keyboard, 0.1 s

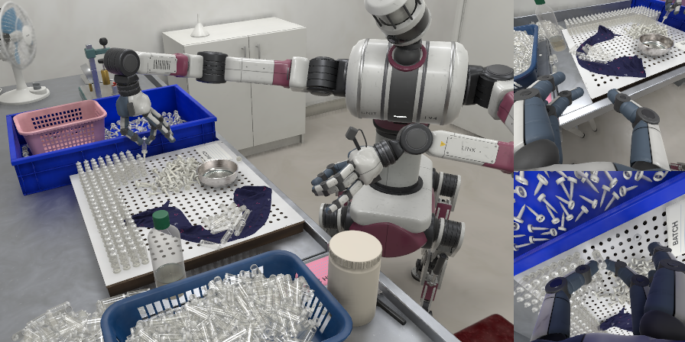R -351 566 1260, 8 100 3, 99 -9 11, 4, tips 0 -9 142, 23 77 145, 0 13 146, -23 85 142. L 125 562 961, -90 44 -6, -2 10 99, 36, tips 0 22 145, 23 -58 147, 0 -32 147, -23 -88 140. Camera 676, -2 48 88, 100 4 0

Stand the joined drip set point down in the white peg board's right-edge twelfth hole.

R> f2 x4
